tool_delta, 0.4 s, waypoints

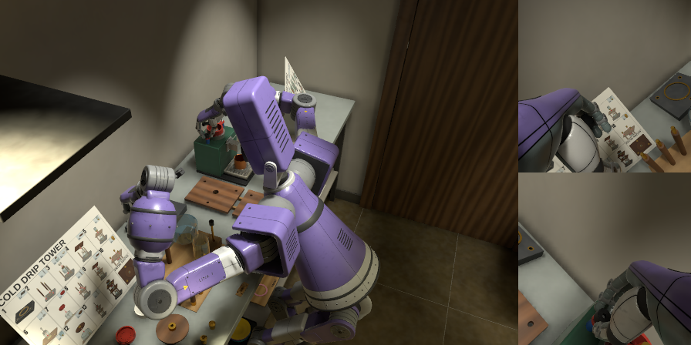R -208 1099 1584, 1 100 0, -99 1 14, 13, tips 15 34 124, 25 61 126, 6 62 125, -10 40 60. L -327 929 931, 0 100 0, 85 0 -52, 43, tips 15 -18 124, 24 -75 126, 6 -76 125, -10 -40 66. Base. Camera 1313, 0 64 77, 100 -1 0

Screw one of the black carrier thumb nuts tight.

R500500500499501589487t502513496i497490497m500492497r500501496 L500500500500500500499t500499500i500501500r500500500 B500500500
